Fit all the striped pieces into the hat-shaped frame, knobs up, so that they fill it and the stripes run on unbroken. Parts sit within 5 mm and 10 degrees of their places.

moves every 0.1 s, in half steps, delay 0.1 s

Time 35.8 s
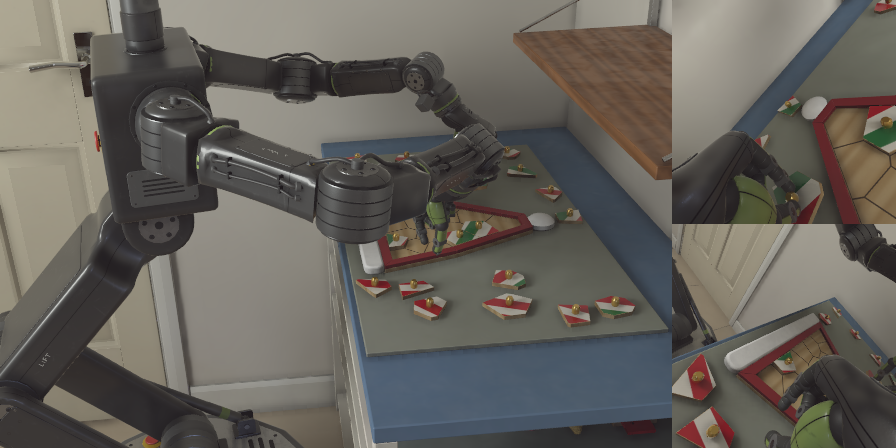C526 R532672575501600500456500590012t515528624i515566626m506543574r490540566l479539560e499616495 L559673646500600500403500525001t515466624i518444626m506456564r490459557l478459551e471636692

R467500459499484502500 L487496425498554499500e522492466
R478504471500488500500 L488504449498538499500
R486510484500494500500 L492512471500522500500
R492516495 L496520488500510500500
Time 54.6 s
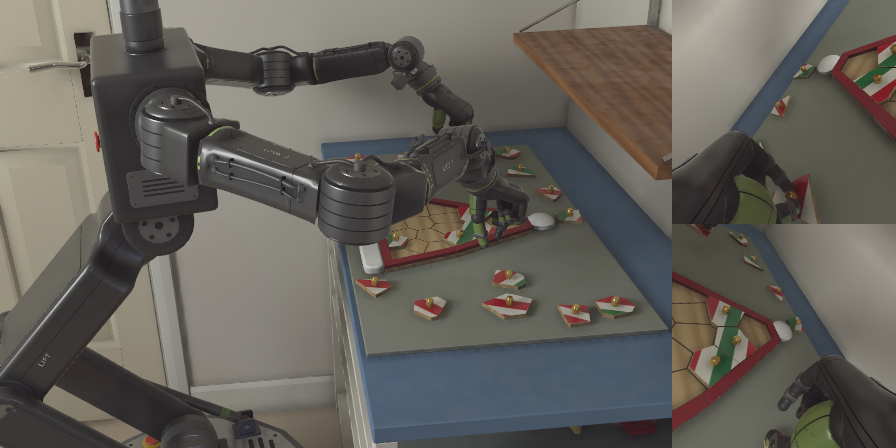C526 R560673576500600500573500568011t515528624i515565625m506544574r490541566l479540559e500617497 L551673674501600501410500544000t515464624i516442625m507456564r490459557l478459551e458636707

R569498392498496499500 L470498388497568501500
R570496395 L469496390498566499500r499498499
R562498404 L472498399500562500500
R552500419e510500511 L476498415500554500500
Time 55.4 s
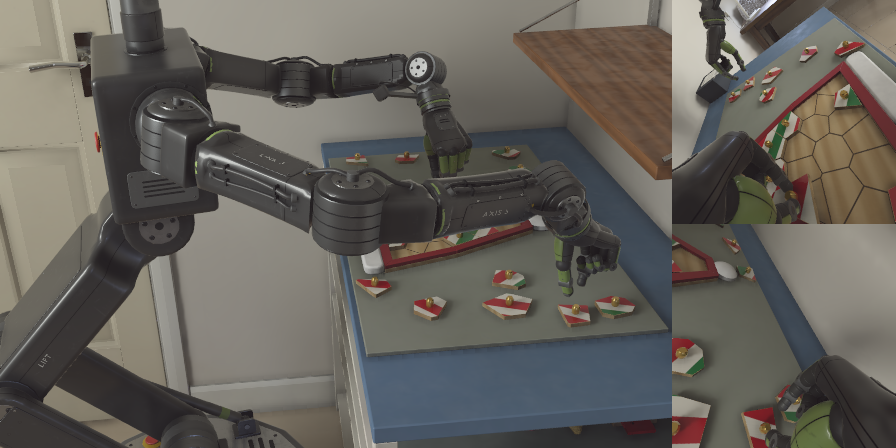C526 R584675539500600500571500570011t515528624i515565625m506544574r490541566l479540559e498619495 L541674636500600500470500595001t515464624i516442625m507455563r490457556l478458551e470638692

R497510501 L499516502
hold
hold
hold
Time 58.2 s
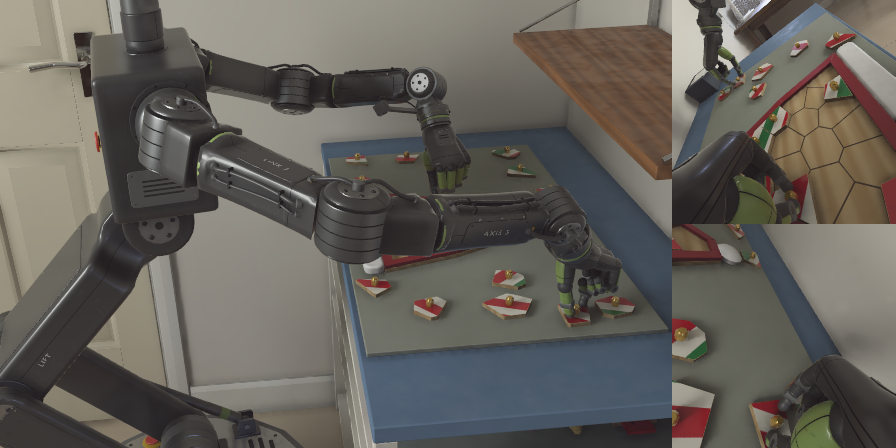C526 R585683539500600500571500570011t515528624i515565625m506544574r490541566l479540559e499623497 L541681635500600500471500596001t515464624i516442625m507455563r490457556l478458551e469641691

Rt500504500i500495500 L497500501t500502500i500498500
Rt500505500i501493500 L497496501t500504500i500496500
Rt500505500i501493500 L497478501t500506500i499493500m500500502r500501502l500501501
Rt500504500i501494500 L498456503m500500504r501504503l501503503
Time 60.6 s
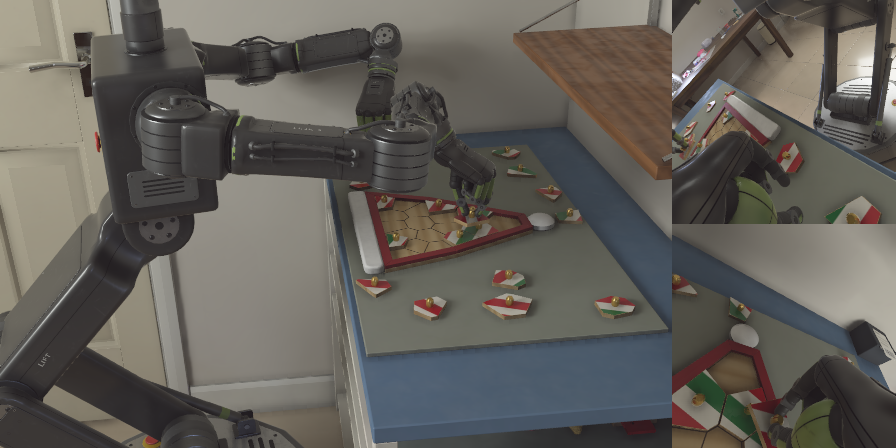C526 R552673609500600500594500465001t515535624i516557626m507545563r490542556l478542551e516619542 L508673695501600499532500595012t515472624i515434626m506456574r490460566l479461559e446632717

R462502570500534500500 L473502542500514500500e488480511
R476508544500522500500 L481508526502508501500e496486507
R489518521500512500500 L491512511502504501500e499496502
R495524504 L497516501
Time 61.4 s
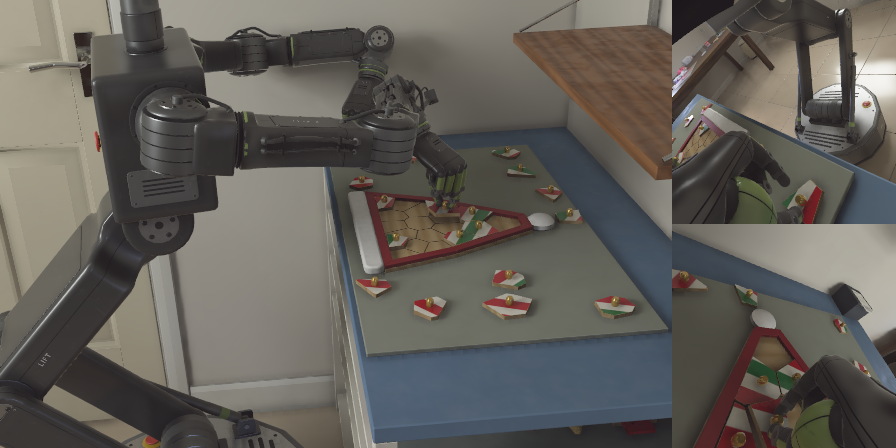C526 R543678626500600499580500440001t515535624i516557626m507545563r490542556l478542551e512624566 L502677705500600500543500590012t515472624i515434626m506456574r490460566l479461559e443629720

hold
R500498496
R500498493 L499498494
hold
L499496494
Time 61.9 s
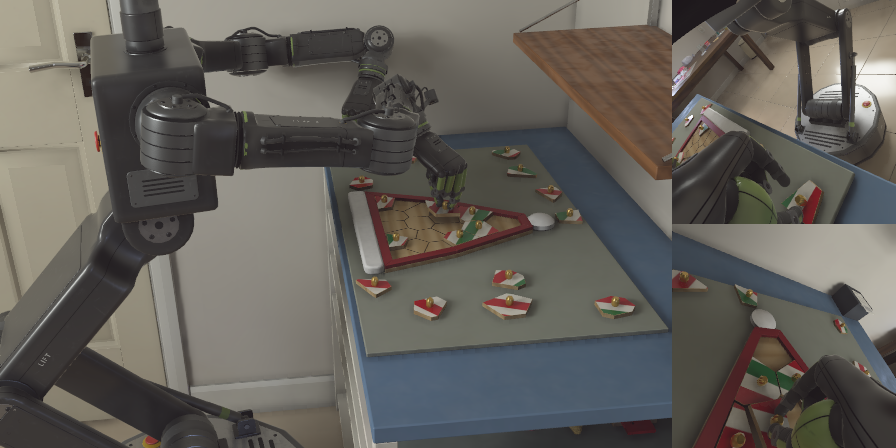C526 R544678626500600500580500440001t515535624i516557626m507545563r490542556l478542551e512624565 L502677705500600500543500591012t515472624i515434626m506456574r490460566l479461559e443629720

hold
hold
R498498499500502500500e499494502 L498498499
R499500502500508500500e496494517 L499502497
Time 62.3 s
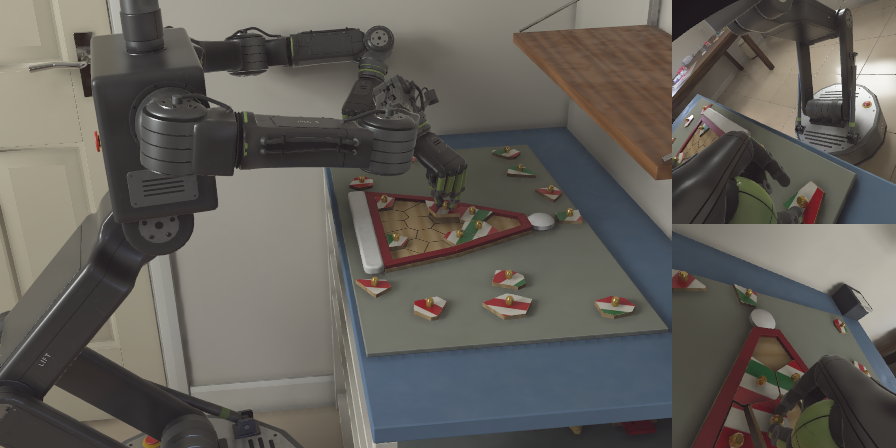C526 R544678625500600500580500440001t515535624i516557626m507545563r490542556l478542551e512624565 L502677705500600500543500591012t515472624i515434626m506456574r490460566l479461559e443629720

R498500503500514500500 L498508496
R499502502500512500500 L498510496
R498504499 L499508497
R499504497 L499508497
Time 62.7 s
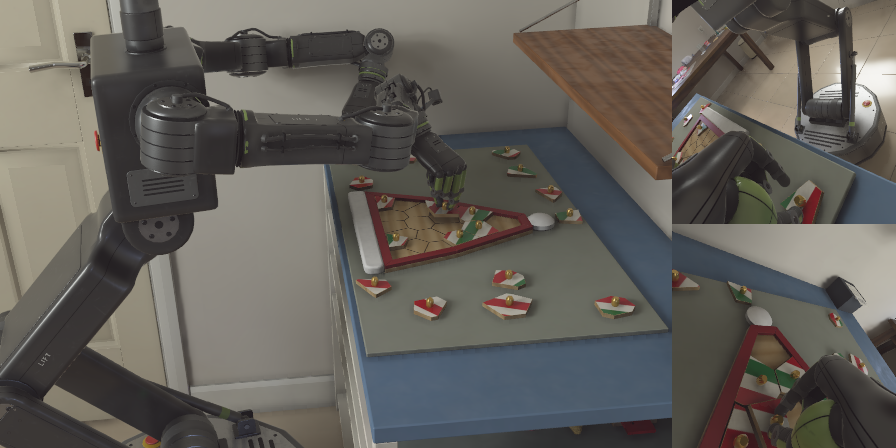C526 R543679626500600499575500434001t515535624i516557626m507545563r490542556l478542551e511623568 L502679705500600500543500590012t515472624i515434626m506456574r490460566l479461559e443629719

R499504497 L498508496
R499504497 L497508498
R499504497 L498508499
R499504497 L498508499
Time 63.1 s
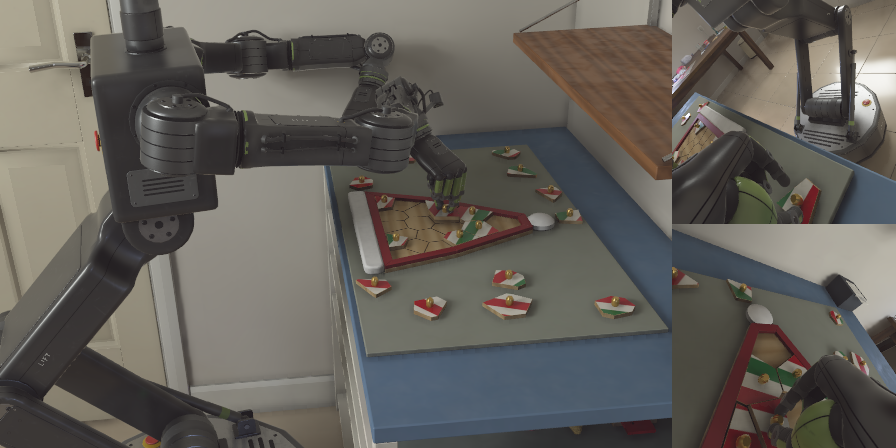C526 R544680626500600499575500434001t515535624i516557626m507545563r490542556l478542551e511624568 L502681705500600500543500590012t515472624i515434626m506456574r490460566l479461559e443630719

R501502498 L499508497
R500502500 L499506497
L498504499
L498502499
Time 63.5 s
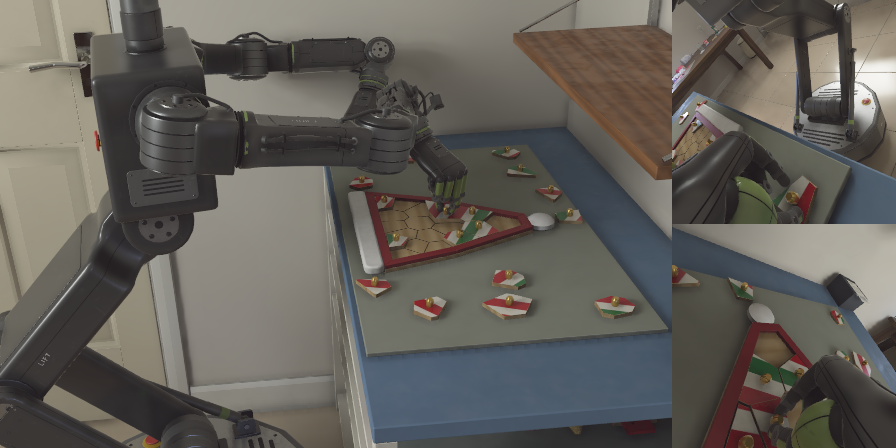C526 R544681626500600499575500434001t515535624i516557626m507545563r490542556l478542551e511625568 L502683705500600499543501590012t515472624i515434626m506456574r490460566l479461559e443631719

hold
hold
hold
R499500497t501507498i501492498 Lt500495500i501507500
Rt501500500i500499500
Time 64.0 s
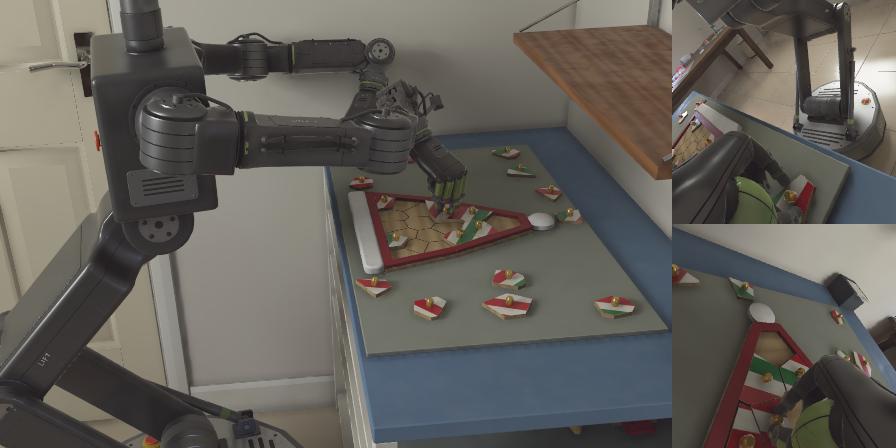C526 R544681627500600499575500434001t515535624i516557626m507545563r490542556l478542551e511625569 L502684705500600499543500590012t515472624i515434626m506456574r490460566l479461559e443631719

Rt500498500i500502500 Li501507499
R498496496t500497500i499505500 Lt500496500i501507499
R498478496t500493499i499509499m500500502r500499502l500499501 Lt500496500i500501500
R499458497t500493500i499508499m500499506r500498506l500499504e505468496 Lt501500500
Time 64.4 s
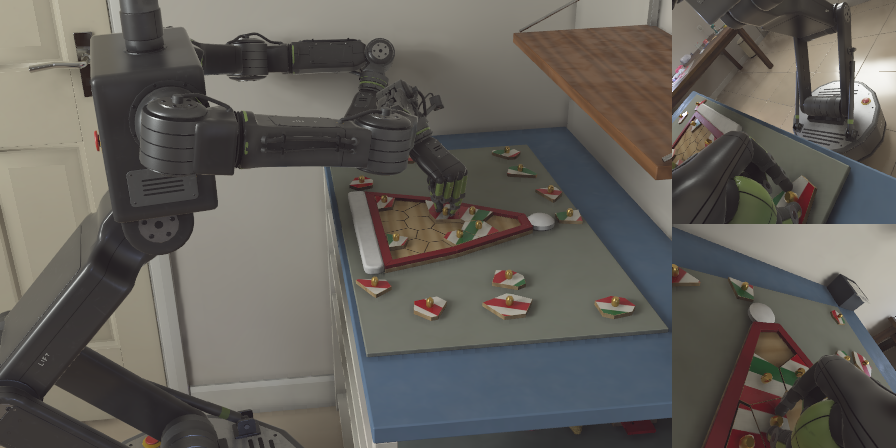C526 R544681626500600499575500434005t515532624i516559626m507545563r490542556l478542551e511625568 L502684705500600499543500590003t515468624i516442625m506456574r490460566l479461559e443631719

R502456489500496500500t500497500i499505500m500499504r500499505l500499503e509456489 Lt501495498i501506498m500500499r500500499
R504468479500490500500i500501500m500499507l501499505e511466479 L497492498t501490497i502512496m500500497r500500497l500500497
R511482462500482500500r500500502l500500503 L498466496t501487496i502514495l501500497
R516494446502476501500m499500505r500500502l500500503 L500440496m500500497r500500497
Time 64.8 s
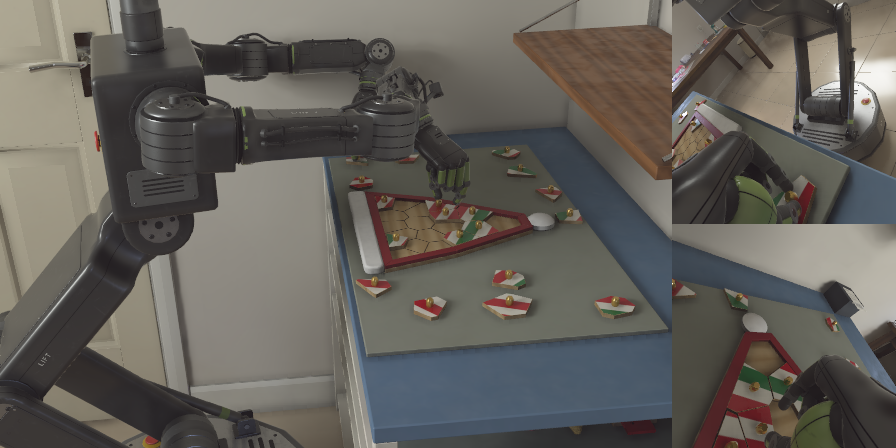C526 R544674625500600499577500437013t515527624i515567625m507544569r490541561l478540555e513618565 L502683705500600499543501590002t515466624i516443625m506456573r490460565l479461559e443631719

R523498431502470501500r500500502l500500502 L503444485500494500500t501486496i502513495m500500497r500500497l501499498
R525498424500464500500m500500502r500500502 L508462469500486500500m500500497l500500498
R525498421500462500500m500500501r500500502e503486395 L517482444500474500500m500500497r500500497l500500498
R525498421500462500500r500500502l501500501 L528492420500460500500m500500497l500500498
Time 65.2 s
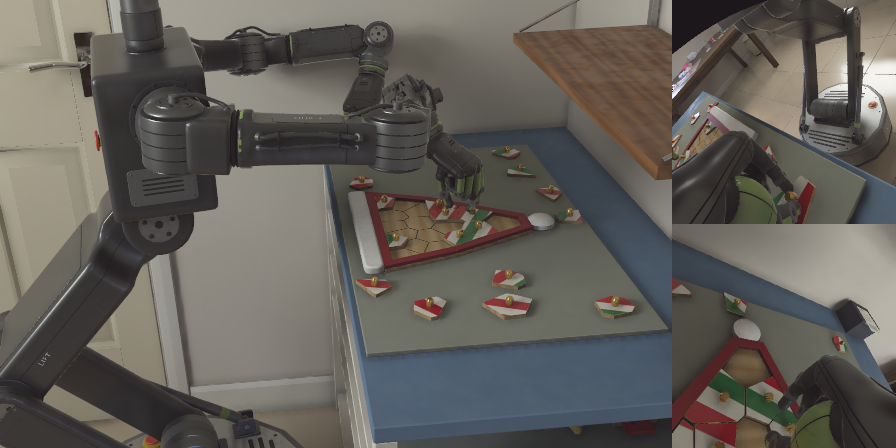C526 R549673611500600500589500455012t515527624i515566625m506544573r490541564l478540558e516616547 L503674702500600500538500592001t515466624i516444625m506456569r490460561l479460555e442628720

R523498420500462500500 L535498399500448500500m500500497r500499497l500499498e496510500
R525496421501462498500l501499501 L538498386500442500500e501506498
R525496421501464498500 L538498382500440500500m500500497l500499498
R526498419500464500500 L540500378500438500500r500499498
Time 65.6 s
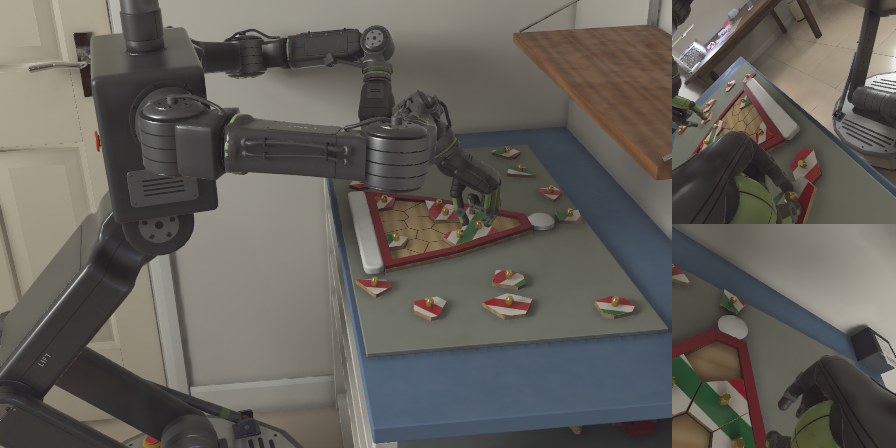C526 R555673595500600500598500482012t515527624i515566625m506543574r490541566l479540559e514614524 L510673682500600500504500600001t515466624i516444625m507456566r490459558l479459553e442630720

R525500421500464500500 L540500378500438500500
R524498423500464500500 L541498381499440497500
R522498429500466500500 L536498392499446497500m500499499r499498499l500499499
R520498439500470500500 L532500406498452499500
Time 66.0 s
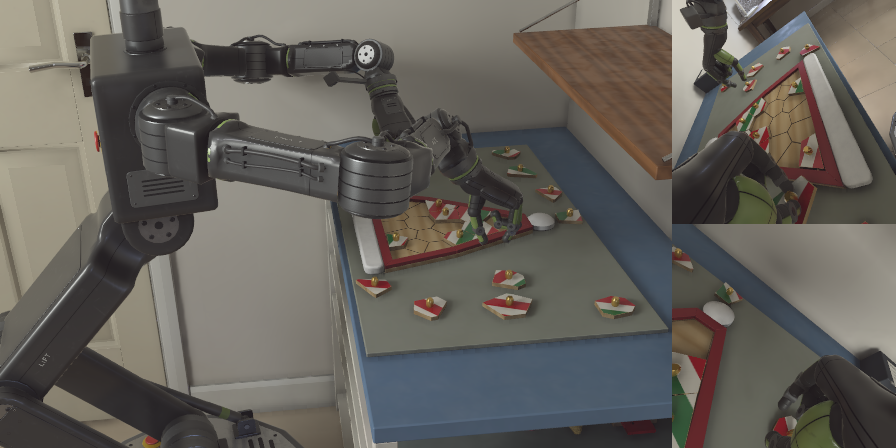C526 R560673580500600500600500505012t515527624i515566625m506543574r490540566l479539560e506613505 L518673660499600501465499594001t515466624i516444625m507456563r490458556l478459551e447633716

R514504457500480500500 L523506434498466499500
R507510474500488500500 L513512461501480498500
R501516491500494500500 L504522483501490498500
R498516499 L498524496
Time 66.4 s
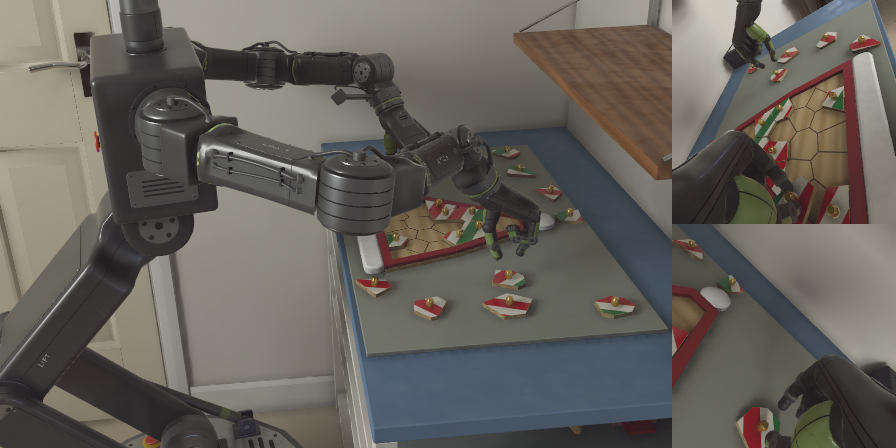C526 R564675568500600500597500525012t515527624i515566625m506543574r490540566l479539560e500614497 L524674642500600500438500578001t515466624i516444625m507455563r490457555l478458550e454635711

R499510502 L497516501
hold
R497498501
hold
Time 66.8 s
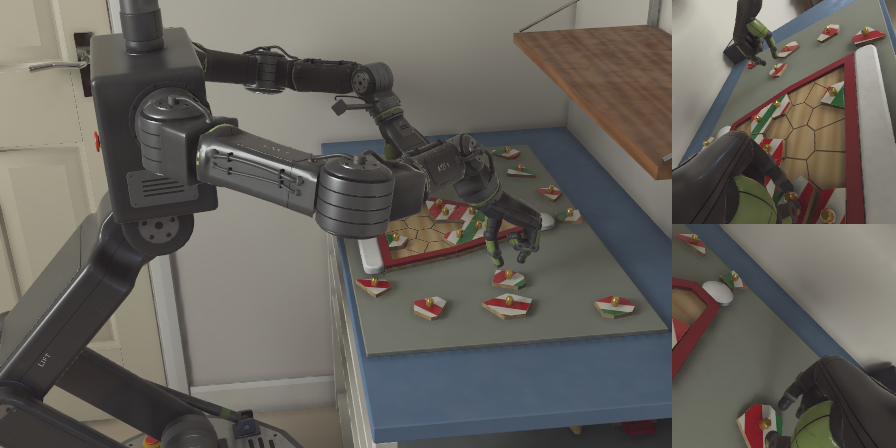C526 R564677567500600500597500526012t515527624i515566625m506543574r490540566l479539560e500615497 L524678641500600500437500577001t515466624i516444625m507455563r490457555l478458550e453636710

hold
hold
L498498503
R498498503 L497498505
hold
